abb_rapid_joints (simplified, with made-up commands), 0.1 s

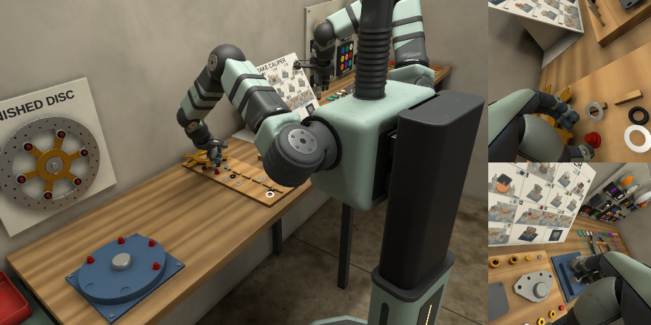R joints 157 27 31 122 70 -9 31, 454 -302 1068, 0 1 -100, 62 -79 -1, 81, tips 13 -10 103, 18 89 104, 3 90 105, -11 90 102. L joints 123 -10 -13 90 -42 -2 -32, 561 98 897, -1 0 -100, -64 77 1, 31, tips 13 -18 105, 20 -61 105, 6 -61 105, -8 -34 55. Torso joints 724. Base. Camera -392 672 1511, 71 -51 -49, -62 -78 -8
T_ROB_R: MoveAbsJ [157.4,27.0,31.3,122.0,70.0,-9.4,31.1], v10, fine, tool0;
T_ROB_R: g_MoveTo 80.6;
T_ROB_R: Set_thumb [12.5,-10.3,103.3];
T_ROB_R: Set_index [17.7,89.0,104.3];
T_ROB_R: Set_middle [3.3,89.6,105.3];
T_ROB_R: Set_ring [-10.5,89.9,102.2];
T_ROB_L: MoveAbsJ [123.2,-9.7,-13.2,90.3,-41.5,-2.3,-31.9], v10, fine, tool0;
T_ROB_L: g_MoveTo 30.6;
T_ROB_L: Set_thumb [12.6,-17.6,104.7];
T_ROB_L: Set_index [20.2,-60.7,104.9];
T_ROB_L: Set_middle [5.6,-60.9,105.1];
T_ROB_L: Set_ring [-8.3,-33.8,55.2];
Set_torso [724.3];
Set_base [0.0,0.0,0.0];

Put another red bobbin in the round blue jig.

T_ROB_L: MoveAbsJ [123.3,-9.6,-13.2,90.6,-41.6,-2.2,-32.0], v20, fine, tool0;
T_ROB_L: g_MoveTo 31.0;
T_ROB_L: Set_thumb [12.7,-17.7,104.7];
T_ROB_L: Set_index [20.2,-60.8,104.9];
T_ROB_L: Set_middle [5.5,-60.9,105.8];
T_ROB_L: Set_ring [-8.3,-33.4,55.0];
Set_base [-0.1,-0.2,0.0];
